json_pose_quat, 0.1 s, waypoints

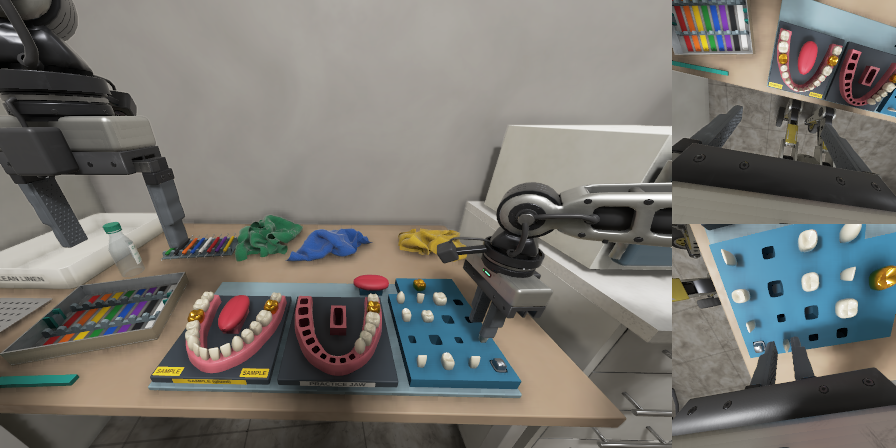R 406 -246 76, 0 0 -100, 100 4 0, 20. L 353 244 273, 0 0 -100, 0 -100 0, 110. Base. Camera 132 1 394, 90 1 -43, 1 -100 0
{"right": {"position": [0.406, -0.246, 0.076], "rotation": [0.002, -0.693, -0.721, 0.000], "gripper": 0.020}, "left": {"position": [0.353, 0.244, 0.273], "rotation": [0.000, 1.000, 0.001, 0.000], "gripper": 0.110}, "base": [0.000, 0.000, 0.000]}

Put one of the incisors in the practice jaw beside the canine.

{"right": {"position": [0.408, -0.256, 0.072], "rotation": [0.002, -0.709, -0.706, -0.001]}, "left": {"position": [0.352, 0.243, 0.273]}, "base": [0.001, 0.000, 0.000]}
